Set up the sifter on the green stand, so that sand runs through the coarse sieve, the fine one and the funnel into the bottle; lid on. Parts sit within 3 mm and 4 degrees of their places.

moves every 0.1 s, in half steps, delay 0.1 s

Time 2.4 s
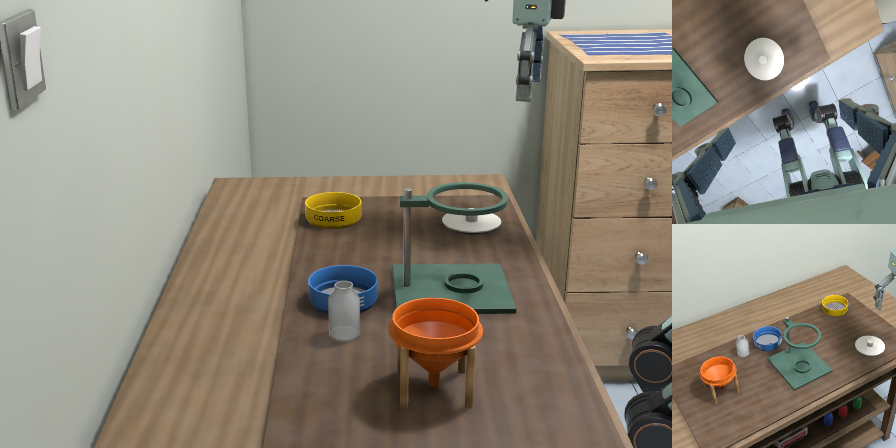C523 R586595627500600500532500595138e665489612

hold
B502502500
B507508500
B514516500
B520523500
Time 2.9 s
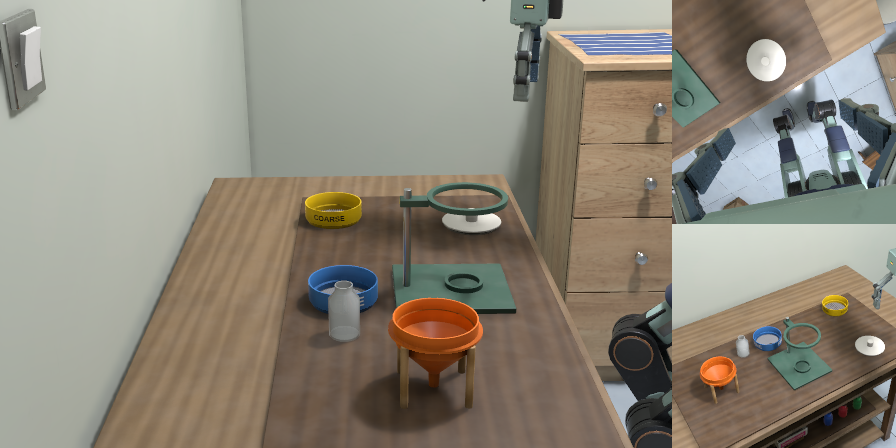C523 R584595626500600500531501595138e664489611

B525528500
B528531501
B528532501
B526530500
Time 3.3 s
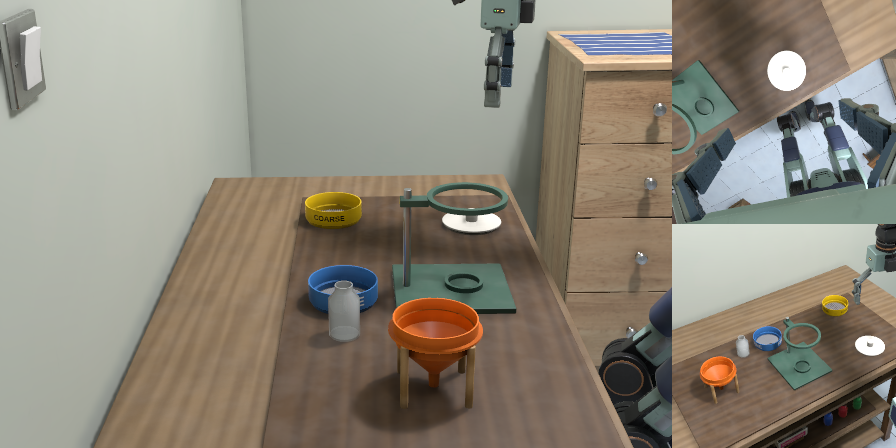C523 R569595617500600500531500595138e651489603

B523526500
B519521500
B513514500
B505506500
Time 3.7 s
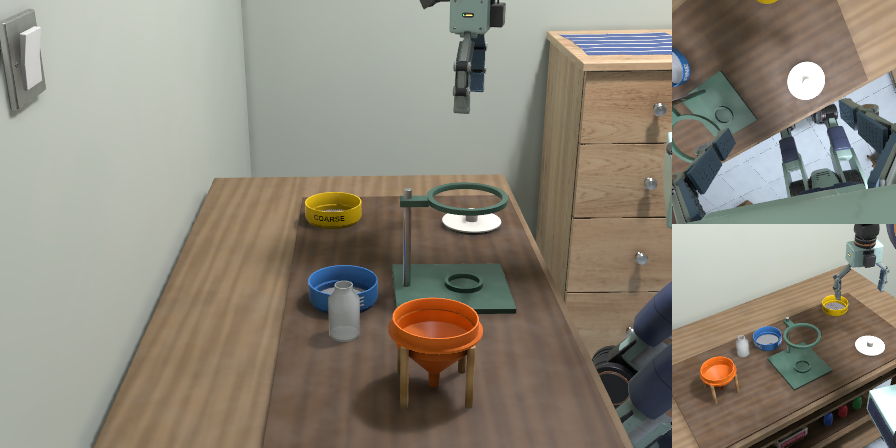C523 R556595610500600500531500595138e637489595

hold
hold
hold
hold
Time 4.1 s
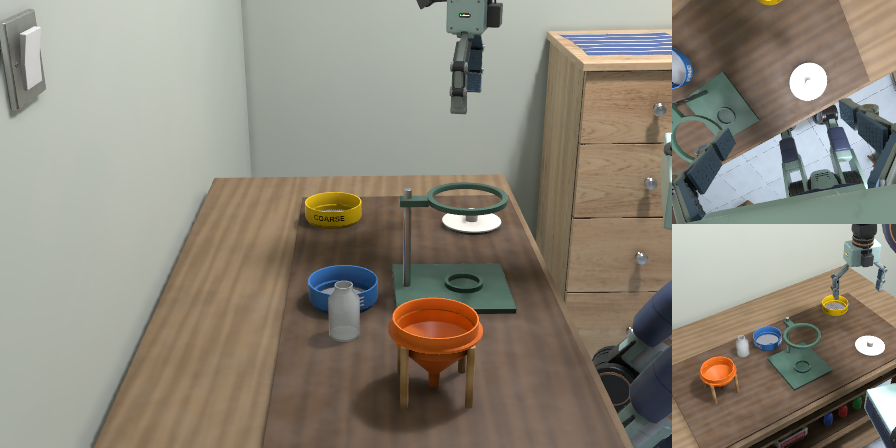C523 R556595609500600500531500595138e636489594

R486500479
R472498455
R457500432
R449502421
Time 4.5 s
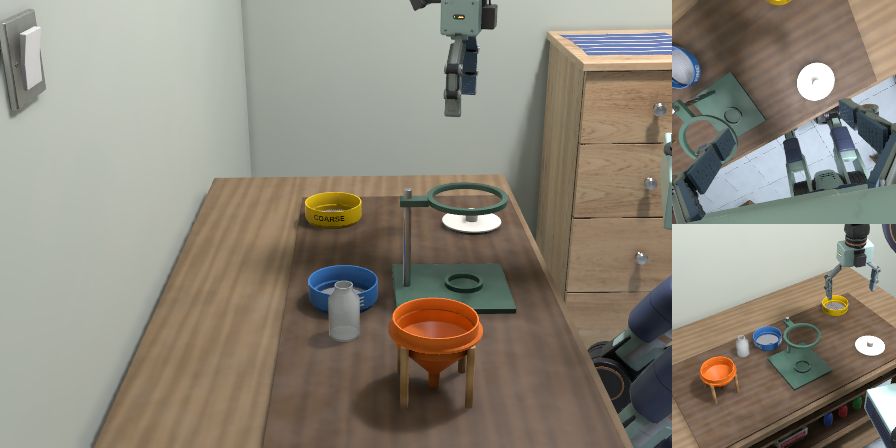C523 R552595603500600500531500595138e634489594

R444504413
R444506413
R445510412
R446512414
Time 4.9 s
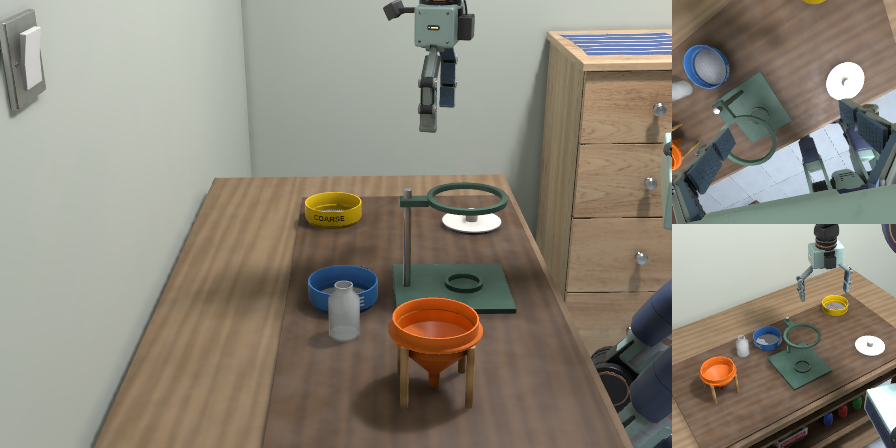C523 R540596584501600500531500595138e623492591

R444516413
R446522414
R447526417
R447528417499500502480
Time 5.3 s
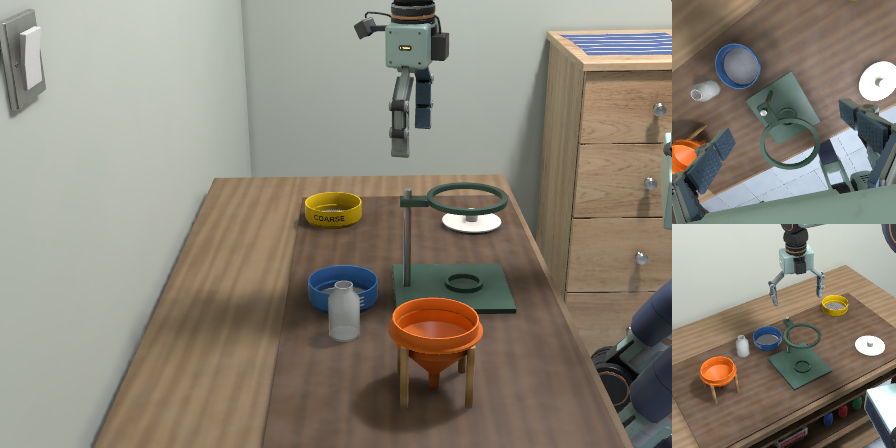C523 R528600566501600500531499595138e611499585

R448534420
R449540421499500502462
R450544423
R450550423496500503466
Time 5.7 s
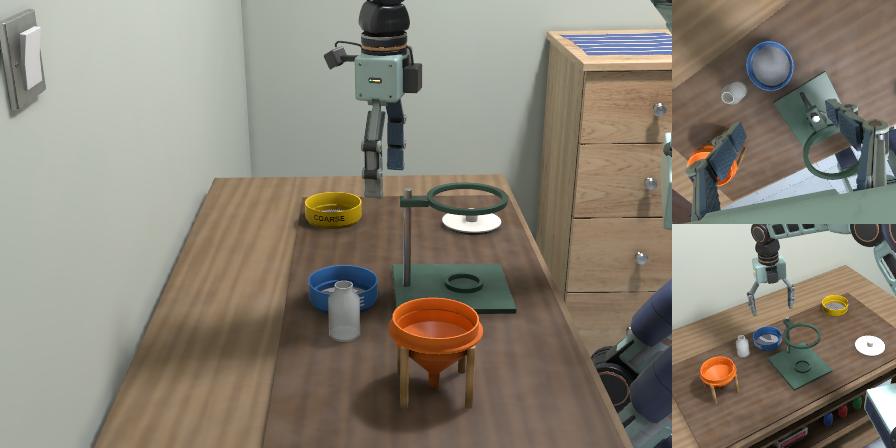C523 R517608548501600501531499595105e598509576

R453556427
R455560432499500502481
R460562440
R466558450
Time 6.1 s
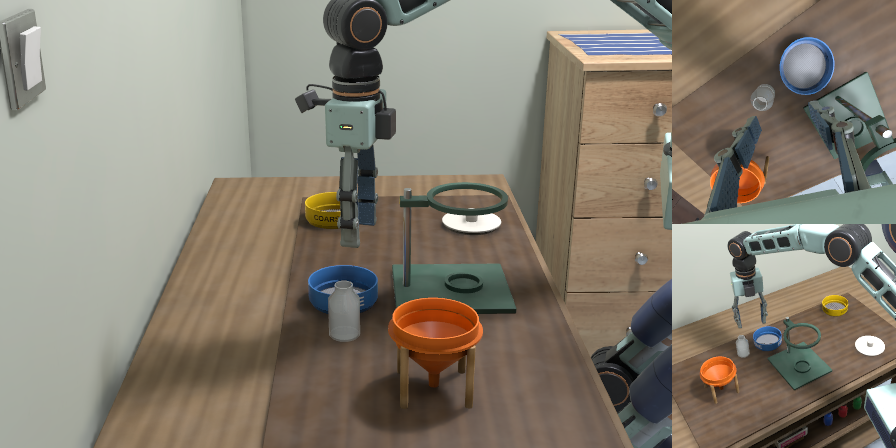C523 R507620532501600500531499595071e586524567

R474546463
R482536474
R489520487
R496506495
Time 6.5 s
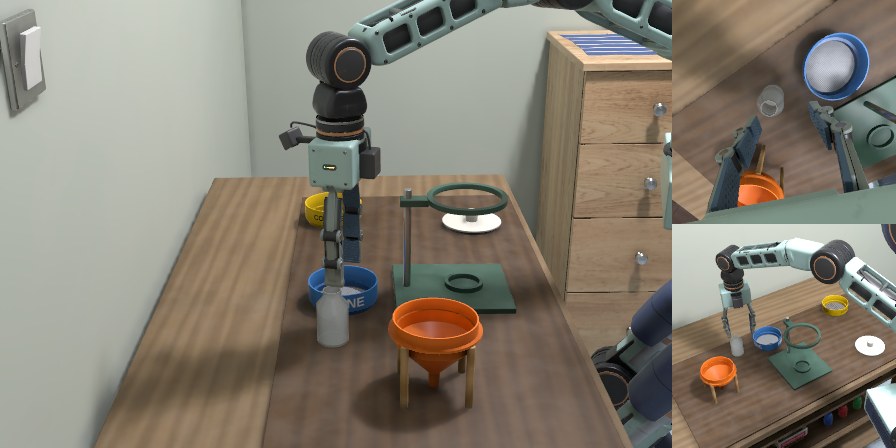C523 R502630525501600501531499595071e580537561

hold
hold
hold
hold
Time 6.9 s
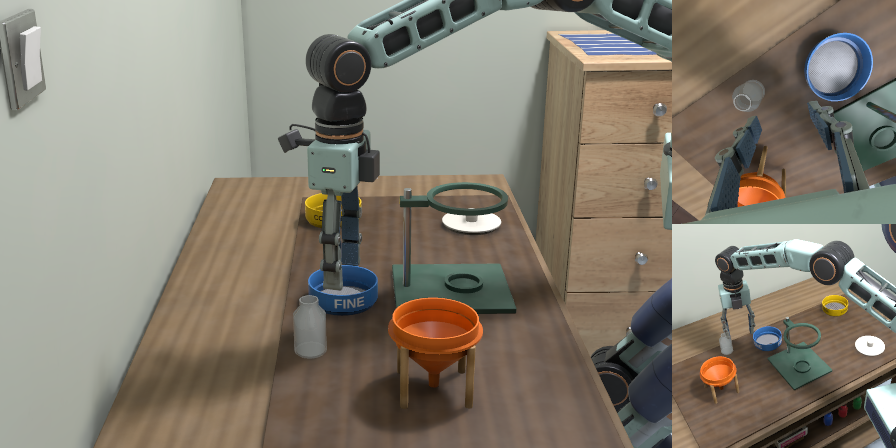C523 R502630525500600500531500595071e580538561

B501505500
B503513500
B505521500
B505526500
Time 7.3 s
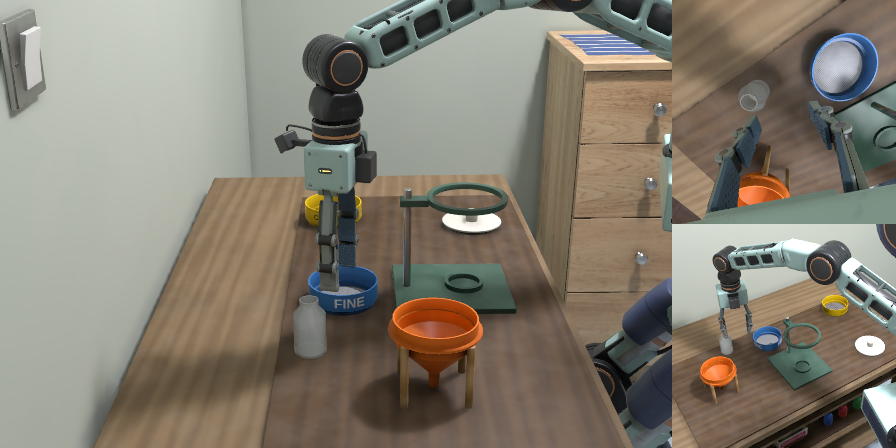C523 R500630522500600500531500595071e579538559

B505526500
B504520500
B503512500
hold
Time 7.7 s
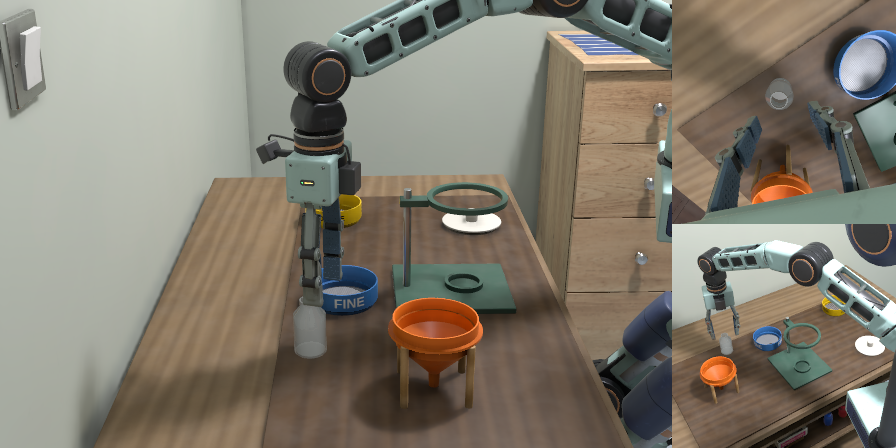C523 R495630513500600500531500595071e573538549

hold
hold
hold
hold
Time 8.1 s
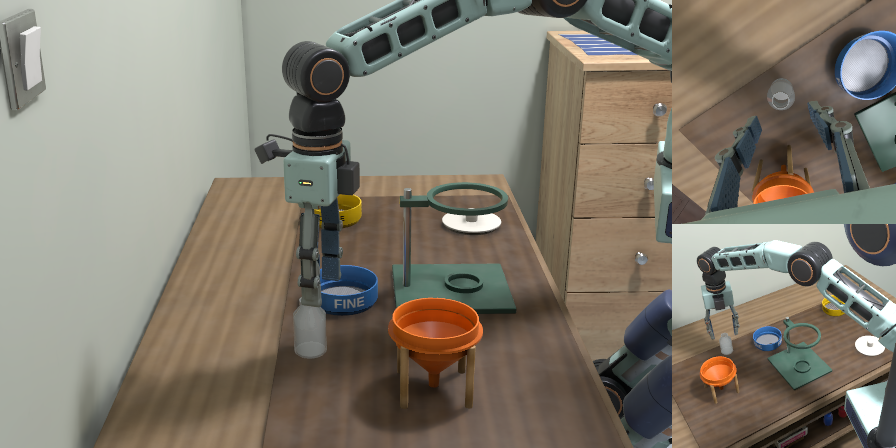C523 R495630513500600500531500595071e573538549

hold
R486506506
R474514511
R476526510
R489528503500500500460
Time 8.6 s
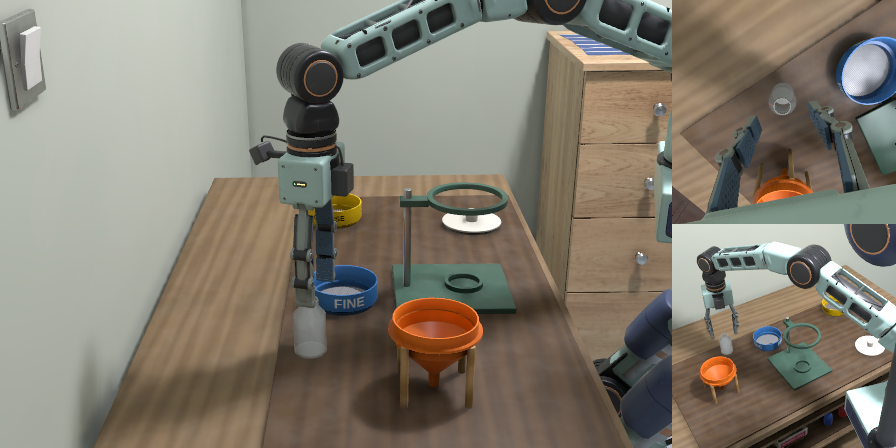C523 R492631514500600500531500595071e571542549

R497522501500500500460
R497514501500500500460
R499508502500500500460
R500502500500500500470
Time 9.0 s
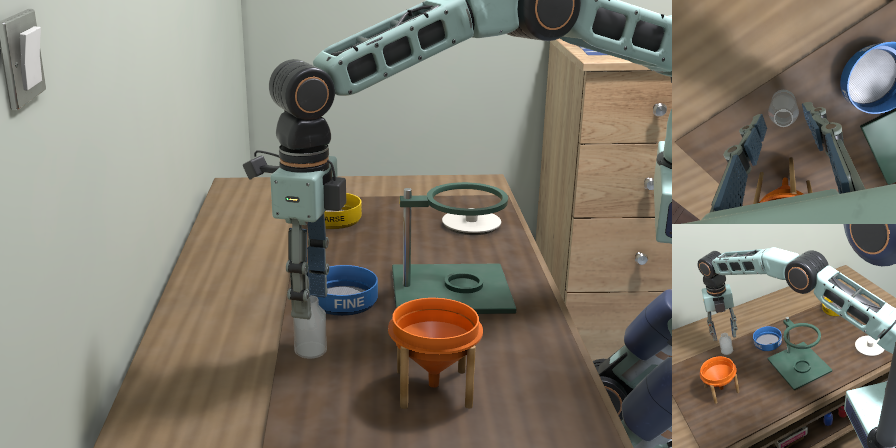C523 R491636514500600500531500595049e569546549

hold
hold
hold
R500502500500500500492
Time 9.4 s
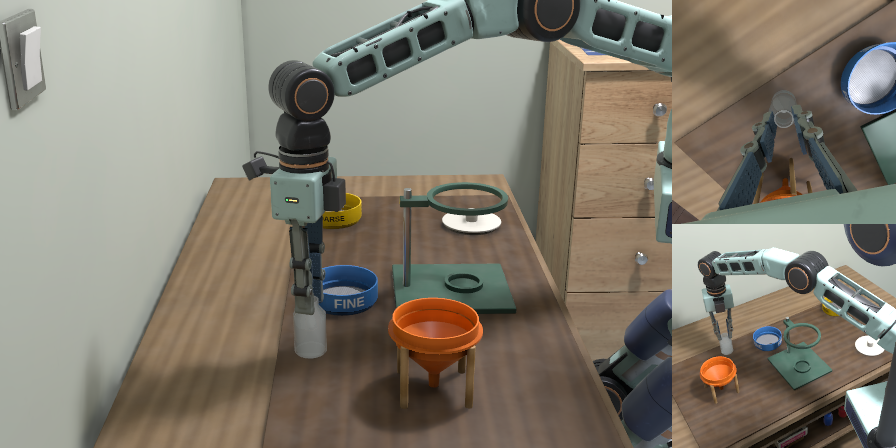C523 R491636514500600500531500595026e569546549

hold
hold
R505476503
R513450509
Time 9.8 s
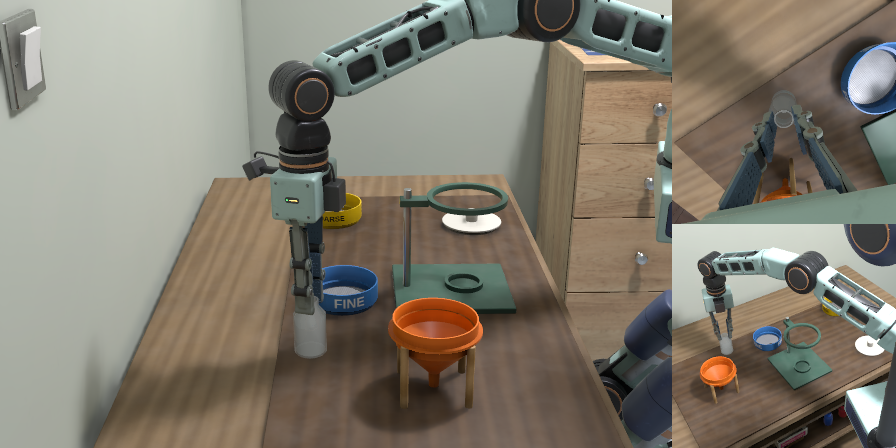C523 R491636514500600500531499595025e569546548

R529428522
R546422534
R556418539
R558418540
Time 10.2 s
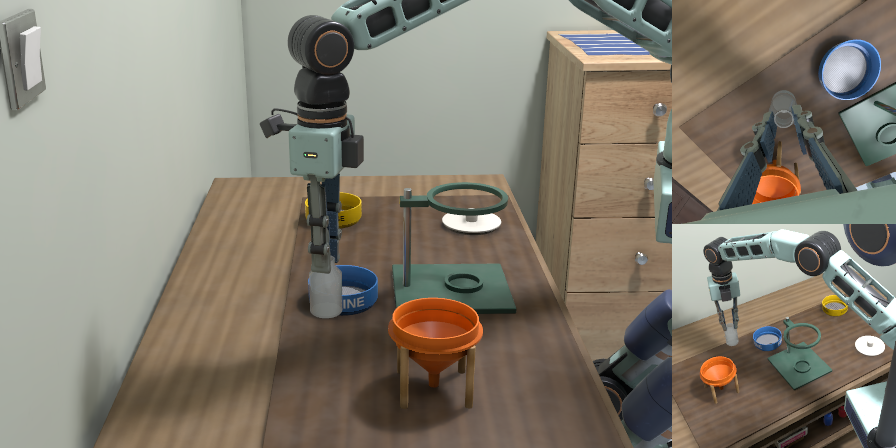C523 R498620520500600500531500595025e576531553

R557420542
R557420542
R557420542
R557424542
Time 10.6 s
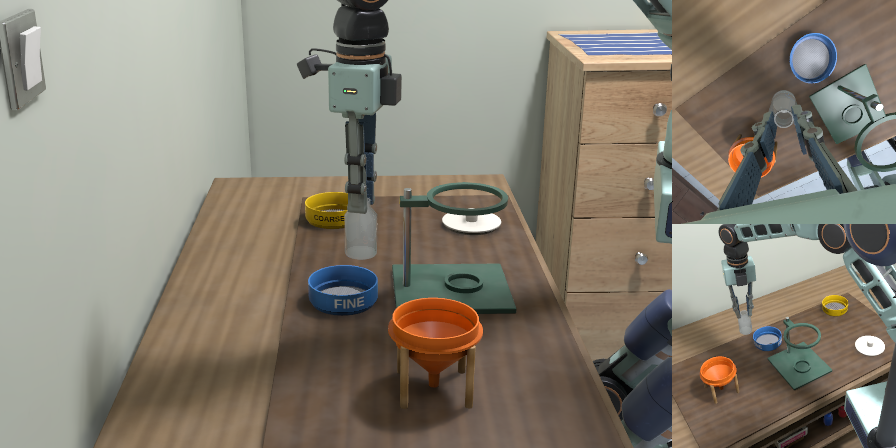C523 R510603529499600500531501595025e589512560

R563430547
R568438550
R574452553
R580470559503498499500
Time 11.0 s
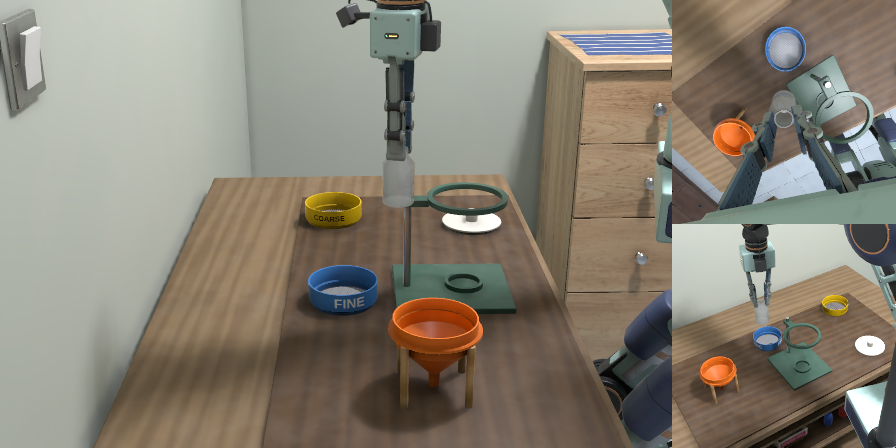C523 R522590538500600499531501595025e604499567

R582500560
R579524560501500498500
R567540552
R553546540
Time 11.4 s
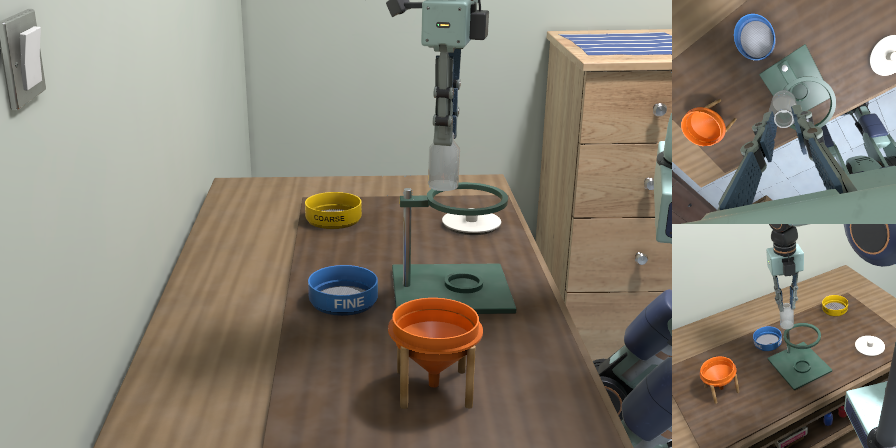C523 R542589552499600499531501595025e622491573

R541546529
R529538522
R514520512
hold
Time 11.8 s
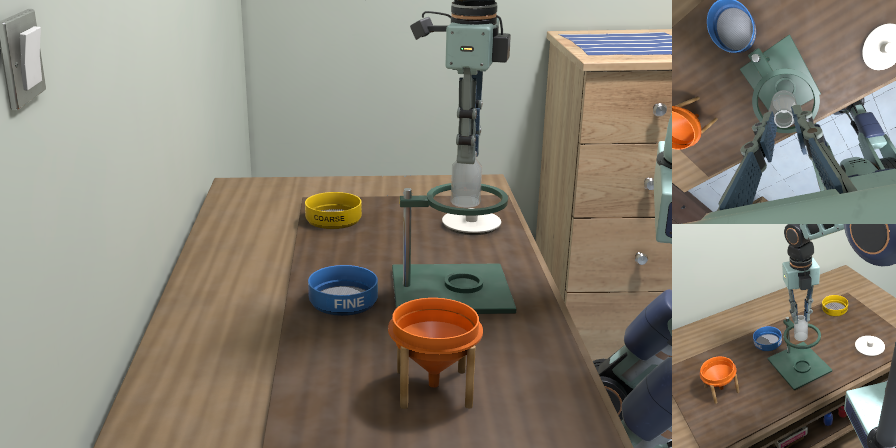C523 R549598558500600500531500595025e627489575

hold
R500528500
R502558501
R500582500
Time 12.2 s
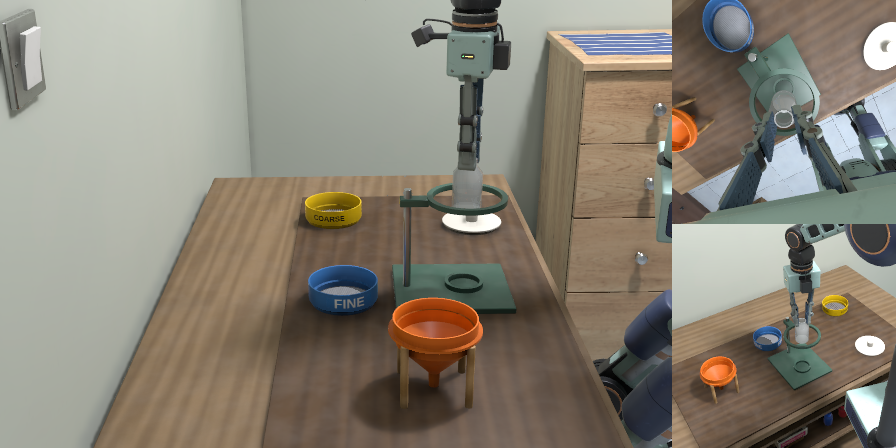C523 R550603558500600500531500595025e626489575

R500590500
R500590500
R500578500
R500566500
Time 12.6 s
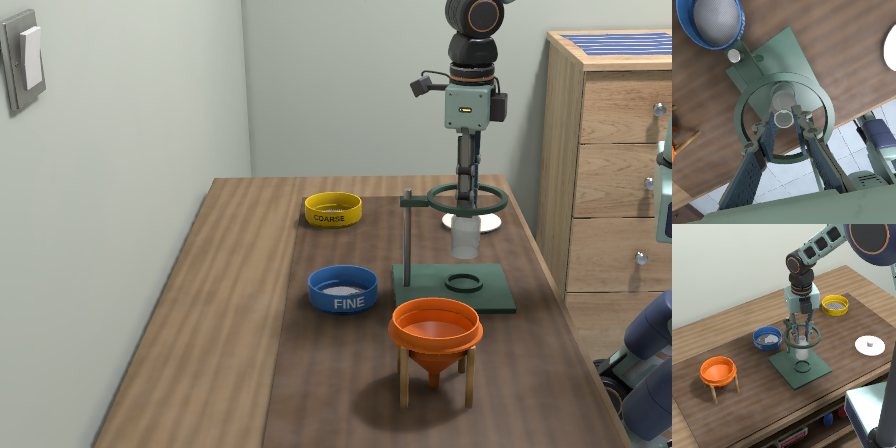C523 R550619558500600500531500595025e616493573

R500552500
R500540500
R500526500500500500511
R500512500
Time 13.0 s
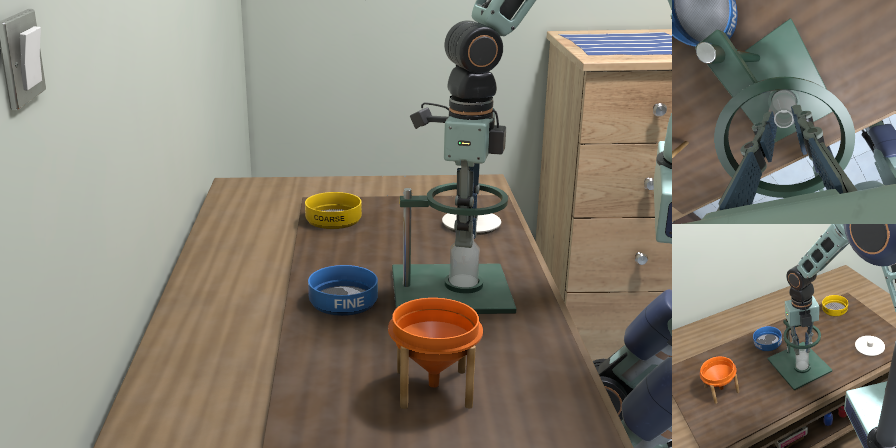C523 R550632558500600500531500595026e608496572

R500504500
hold
hold
hold
R500472500
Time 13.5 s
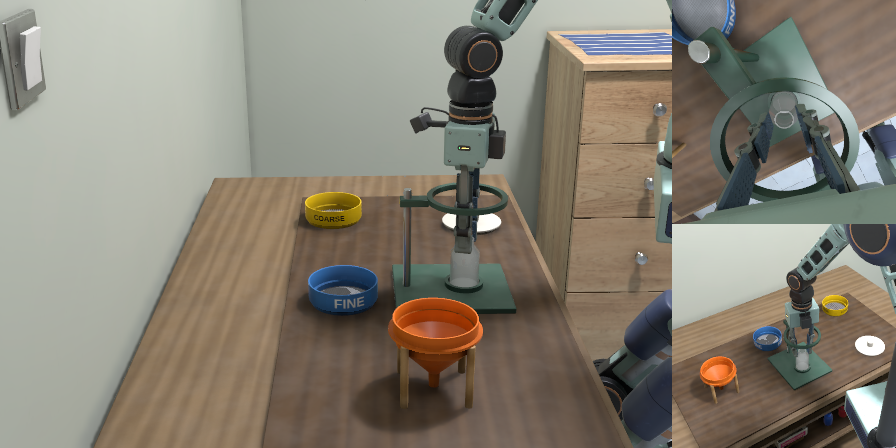C523 R550633558500600500531500595037e607497572

R500440500
R500412500
R499402497500500500500
R493402476
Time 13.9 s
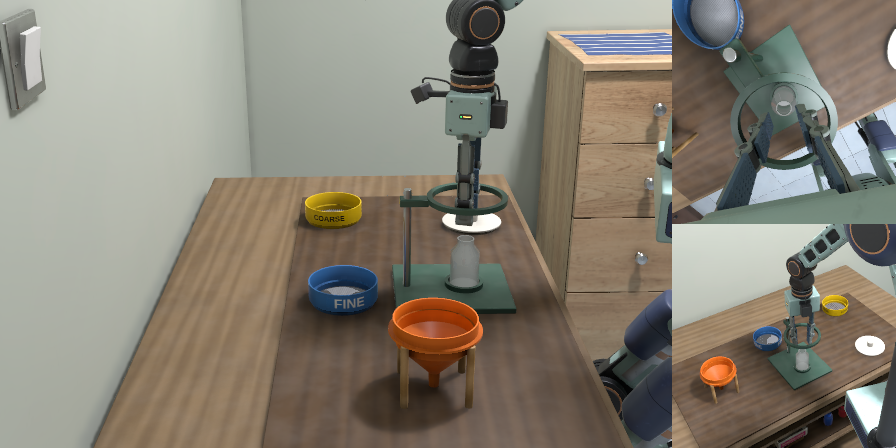C523 R550619558500600500531500595037e615493573

R486410449500500500520
R480430423
R475454407501500498538
R472480396
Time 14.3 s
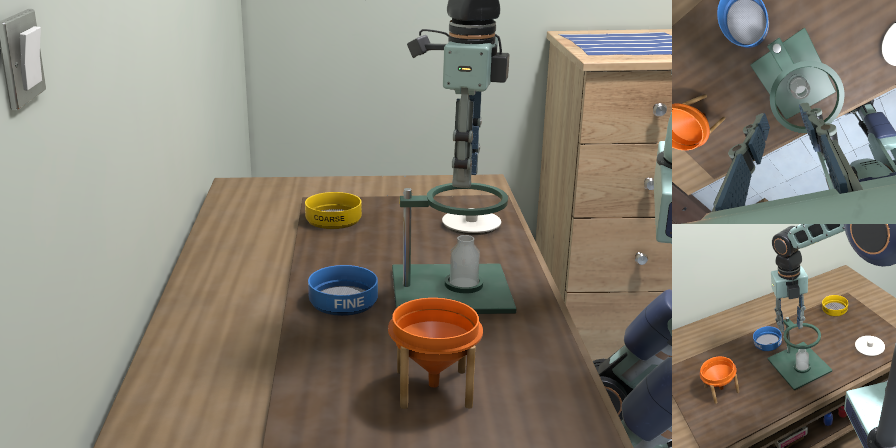C523 R547602546500600500531500595054e622491573

R471502394500500500536
R473524397
R472542399497500501531
R473552406
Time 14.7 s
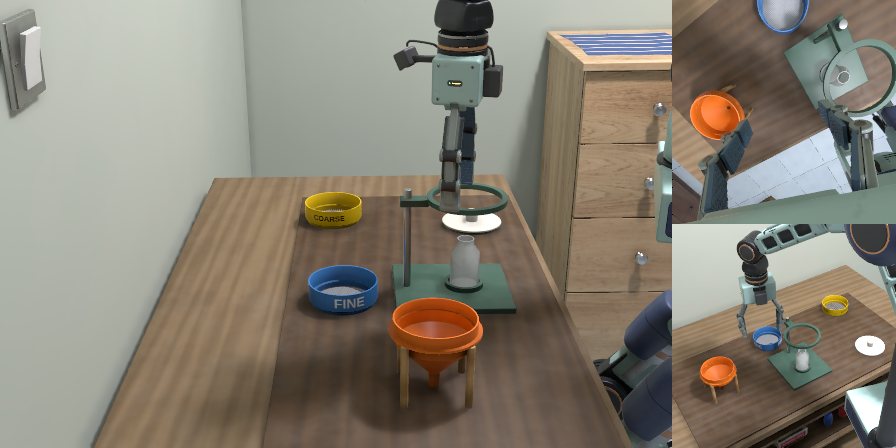C523 R541604524500600501531499595099e612496565

R475556412497500501534
R476562410
R476564414499500502513
R479562421
